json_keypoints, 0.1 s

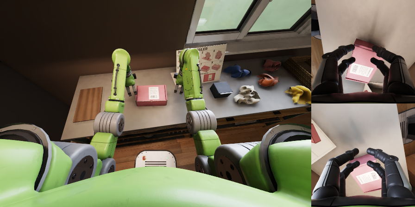R 541 -160 168, 0 0 -100, -95 31 0, 18, tips 18 -17 147, 18 17 147, -18 17 146, -18 -17 146. L 530 164 173, 0 0 -100, 95 33 0, 41, tips 18 29 147, 18 -28 147, -18 -28 147, -18 28 146. Base. Head 0 60. Camera 100 1 744, 50 0 -87, 0 -100 0
{"right": {"points": [541.0, -160.1, 287.9, 559.0, -165.8, 167.9, 523.2, -154.1, 167.9], "thumb": [18.4, -17.0, 146.8], "index": [18.4, 16.6, 146.6], "middle": [-18.4, 17.3, 146.4], "ring": [-18.4, -16.8, 146.4]}, "left": {"points": [529.9, 164.1, 293.0, 558.7, 173.7, 173.0, 501.0, 153.8, 173.0], "thumb": [18.0, 28.7, 146.8], "index": [18.4, -28.4, 146.8], "middle": [-18.4, -28.1, 146.8], "ring": [-18.4, 27.9, 146.4]}, "base": [0.0, 0.0, 0.000], "head": [0.002, 1.049]}

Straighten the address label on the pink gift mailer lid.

{"right": {"points": [541.7, -160.5, 287.3, 559.3, -166.1, 167.3, 524.1, -154.6, 167.3], "index": [18.4, 16.3, 146.3], "middle": [-18.4, 17.4, 146.2], "ring": [-18.4, -16.5, 146.6]}, "left": {"points": [528.9, 184.7, 293.5, 556.9, 195.9, 173.5, 500.6, 173.5, 173.5], "thumb": [18.0, 28.8, 147.0], "index": [18.4, -28.3, 146.9], "middle": [-18.4, -28.3, 146.9], "ring": [-18.4, 27.9, 146.3]}, "base": [0.0, -0.1, 0.000]}
